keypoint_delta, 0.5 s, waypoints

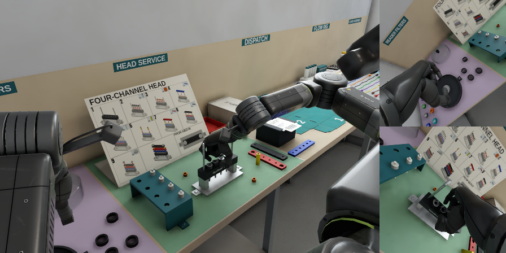R 63 473 720, -1 100 2, -77 -2 64, 18, tips 17 24 107, 17 70 108, 6 44 73, -10 41 62, -21 39 58. L -236 337 379, 0 100 0, 50 0 -86, 17, tips 17 -24 107, 17 -69 108, 6 -44 74, -10 -40 66, -21 -39 60. Base. Camera 1390, -2 43 90, 100 4 0

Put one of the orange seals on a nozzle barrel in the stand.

R508454494497500503503501496t500500500i500499501m500500501r500499503l500500501 L500500500502500496498500503t500500500i500500500m500500500r500500500l501500499 B500500500
